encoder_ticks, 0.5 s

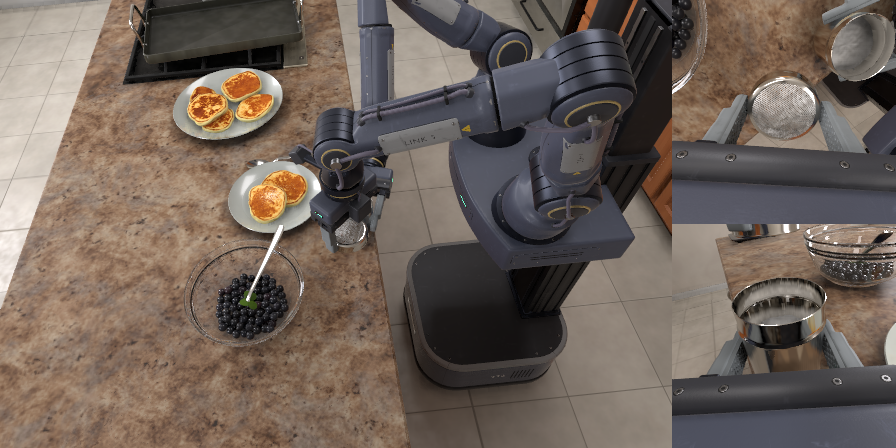R joints -6 57 19 116 131 41 -13, 438 159 43, 33 92 -21, 94 -34 0, 67. L joints -6 19 -4 91 -18 73 140, 459 247 134, -3 -3 -100, -75 -66 4, 72. Torso joints 517. Camera 487 759 835, -1 -60 -80, -99 9 -5
1982,2696,2267,3367,3540,2519,1906,67,1979,2267,2004,3089,1844,2873,3643,72,517

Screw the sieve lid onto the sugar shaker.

1982,2696,2267,3367,3540,2520,1905,57,1886,2300,2045,3142,1850,2847,3724,62,517
